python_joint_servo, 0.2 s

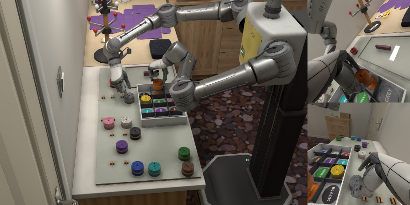R joints 68 40 -72 60 128 -70 -48, 665 -156 76, -43 11 -90, 24 97 0, 40, tips 12 12 134, 16 89 135, 7 47 80, -11 43 71. L joints 68 12 -84 107 29 -81 82, 511 -191 109, 0 2 -100, -87 49 1, 30, tips 13 -18 134, 16 -79 135, 7 -48 68, -11 -47 60. Torso joints 780. Base. Camera 699 1384 1217, -8 -78 -62, -99 10 0
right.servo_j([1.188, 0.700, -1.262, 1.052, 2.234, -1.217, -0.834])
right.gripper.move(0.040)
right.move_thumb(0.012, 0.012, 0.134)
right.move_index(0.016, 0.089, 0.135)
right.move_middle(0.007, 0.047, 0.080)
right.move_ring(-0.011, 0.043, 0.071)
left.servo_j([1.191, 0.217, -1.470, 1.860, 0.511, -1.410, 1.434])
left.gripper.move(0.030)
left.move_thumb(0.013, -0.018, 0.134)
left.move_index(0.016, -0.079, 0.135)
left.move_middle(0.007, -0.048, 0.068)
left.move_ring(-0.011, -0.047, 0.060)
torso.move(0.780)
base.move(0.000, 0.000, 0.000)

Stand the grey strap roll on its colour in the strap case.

right.servo_j([1.188, 0.699, -1.263, 1.052, 2.234, -1.216, -0.833])
right.move_thumb(0.012, 0.013, 0.134)
right.move_index(0.016, 0.090, 0.135)
right.move_middle(0.007, 0.047, 0.079)
left.servo_j([1.135, 0.202, -1.521, 1.797, 0.434, -1.345, 1.447])
left.gripper.move(0.015)
left.move_thumb(0.013, -0.036, 0.131)
left.move_index(0.018, -0.062, 0.131)
left.move_ring(-0.011, -0.046, 0.060)
